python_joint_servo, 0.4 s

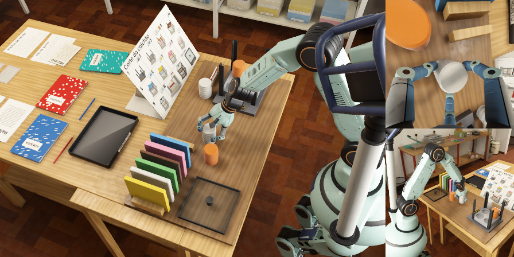R joints -6 22 119 60 19 -24, 487 125 73, 33 33 -89, 87 -47 15, 54, tips 0 -35 147, 31 18 147, -30 17 147. Torso joints 276. Base. Camera -40 807 1257, 40 -44 -80, -79 -61 -6
arm.servo_j([-0.102, 0.378, 2.075, 1.053, 0.325, -0.417])
arm.gripper.move(0.054)
arm.move_thumb(0.000, -0.035, 0.147)
arm.move_index(0.031, 0.018, 0.147)
arm.move_middle(-0.030, 0.017, 0.147)
torso.move(0.276)
base.move(0.000, 0.000, 0.000)

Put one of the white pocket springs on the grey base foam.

arm.servo_j([-0.076, 0.305, 2.059, 0.863, 0.383, -0.221])
arm.gripper.move(0.036)
arm.move_thumb(0.000, -0.025, 0.144)
arm.move_index(0.019, 0.011, 0.143)
arm.move_middle(-0.018, 0.011, 0.143)
